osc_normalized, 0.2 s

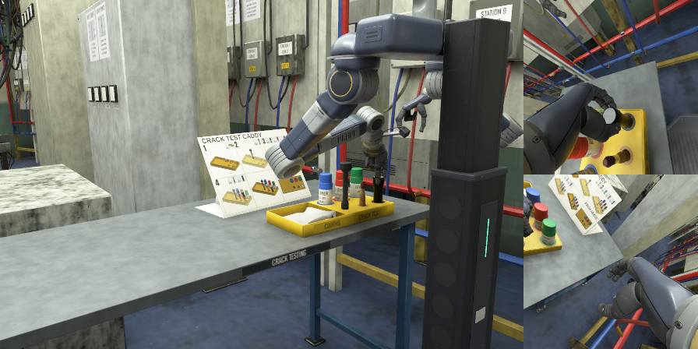R 335 -400 264, 0 1 -100, 86 51 1, 56, tips 15 11 124, 24 82 125, 7 82 126, -10 40 66, -22 39 59. L 244 -107 119, 0 1 -100, -48 88 1, 29, tips 15 -24 124, 23 -67 125, 5 -68 125, -10 -43 56, -22 -42 50. Base. Camera -662 1014 420, 80 -56 -20, -58 -82 -2

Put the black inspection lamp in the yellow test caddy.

[0.000, 0.000, 0.000, 0.000, 0.000, 0.000, -0.16, 0.000, 0.000, 0.000, 0.000, 0.000, 0.000, 0.000, 0.000, 0.000, 0.000, 0.000, 0.000, 0.000, 0.000, 0.000, 0.001, -0.001, -0.003, 0.000, 0.000, 0.000, 0.46, -0.014, 0.208, 0.078, 0.015, -0.103, 0.037, -0.004, -0.108, 0.044, 0.000, 0.000, 0.000, 0.000, 0.000, 0.000, 0.000, 0.000, 0.000]
